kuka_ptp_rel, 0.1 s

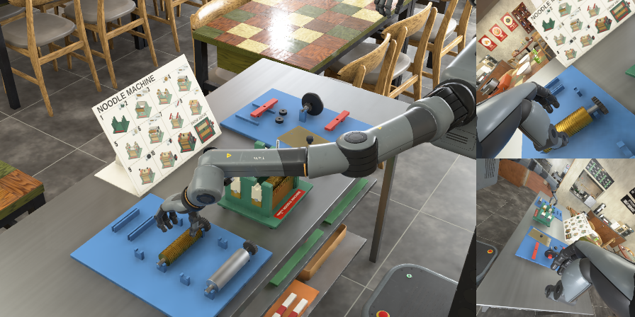R joints 124 110 -106 106 139 -80 -51, 468 -359 344, 0 -1 -100, 33 94 -1, 31, tips 17 23 123, 26 70 125, 6 70 125, -15 70 121. L joints 36 84 -43 49 114 -51 -35, 541 711 96, -1 0 -100, -100 -1 1, 50, tips 16 -13 123, 27 -80 125, 6 -80 125, -16 -80 121. Torso joints 641. Base. Camera -263 1582 1172, 47 -66 -59, -81 -58 0

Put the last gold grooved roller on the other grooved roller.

R: PTP_REL {A1 0.00, A2 0.10, A3 0.00, A4 0.01, A5 0.00, A6 -0.05, A7 -0.06}
L: PTP_REL {A1 -0.77, A2 -0.95, A3 0.24, A4 -0.51, A5 0.06, A6 0.85, A7 -0.69}
